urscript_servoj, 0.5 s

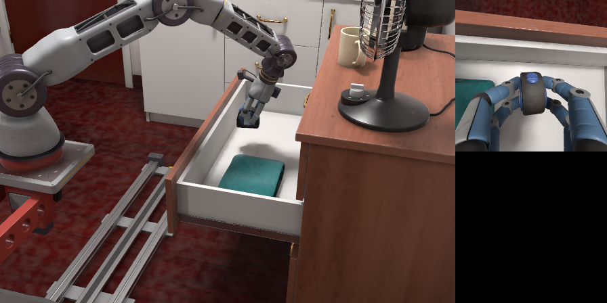R joints 52 61 63 20 71 -65, 794 -469 128, 10 39 -92, 99 5 13, 26, tips 18 -20 146, 18 21 146, -18 21 145, -18 -21 146. Torso joints 200. Camera -697 -820 916, 82 23 -52, 28 -96 1
servoj([0.8991, 1.0703, 1.1075, 0.3425, 1.2412, -1.1357])
rq_move(203)
set_thumb([0.018, -0.020, 0.146])
set_index([0.018, 0.021, 0.146])
set_middle([-0.018, 0.021, 0.145])
set_ring([-0.018, -0.021, 0.146])
set_torso([0.200])

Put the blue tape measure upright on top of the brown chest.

servoj([0.9179, 0.9402, 1.1413, 0.2895, 1.2109, -0.7574])
rq_move(233)
set_thumb([0.018, 0.013, 0.128])
set_index([0.018, -0.023, 0.120])
set_middle([-0.018, -0.023, 0.119])
set_ring([-0.018, 0.023, 0.118])
